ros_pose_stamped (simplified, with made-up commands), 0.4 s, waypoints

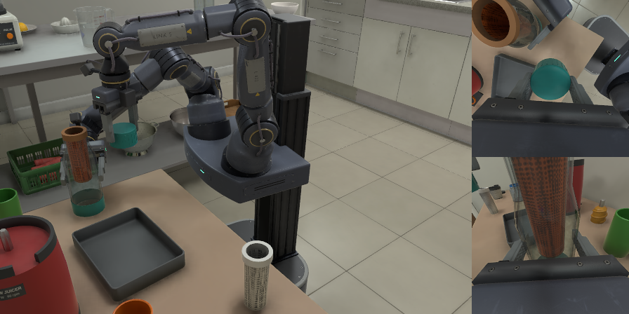R 555 182 105, 23 95 -21, 97 -24 0, 79. L 445 205 220, 0 0 -100, -88 -48 -1, 66. Base. Camera 629 1156 659, -41 -78 -48, -89 46 1
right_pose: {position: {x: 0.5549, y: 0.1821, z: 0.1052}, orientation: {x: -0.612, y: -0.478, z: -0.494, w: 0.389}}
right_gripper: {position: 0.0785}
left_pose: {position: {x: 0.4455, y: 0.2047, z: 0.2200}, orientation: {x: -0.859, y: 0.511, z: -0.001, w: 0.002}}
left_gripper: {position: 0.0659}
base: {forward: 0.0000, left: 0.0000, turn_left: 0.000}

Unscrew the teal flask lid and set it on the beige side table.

right_pose: {position: {x: 0.5551, y: 0.1820, z: 0.1053}, orientation: {x: -0.612, y: -0.478, z: -0.495, w: 0.389}}
right_gripper: {position: 0.0689}
left_pose: {position: {x: 0.4207, y: 0.2034, z: 0.1237}, orientation: {x: -0.834, y: 0.552, z: 0.001, w: 0.001}}
left_gripper: {position: 0.0560}
base: {forward: 0.0000, left: -0.0001, turn_left: 0.000}
